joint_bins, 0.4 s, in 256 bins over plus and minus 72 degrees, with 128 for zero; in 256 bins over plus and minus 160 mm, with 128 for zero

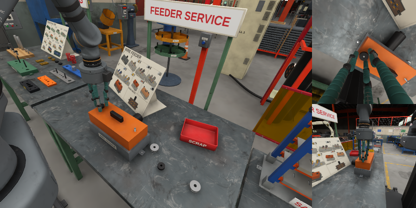R joints -76 58 35 118 -8 31 107, 412 257 954, 0 0 -100, 99 -13 0, 38. Torso joints 847. Base. Camera 178 -286 1385, 60 53 -60, 70 -71 7

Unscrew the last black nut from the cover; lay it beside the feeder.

127 129 128 127 128 129 152 37 128 128 128 128
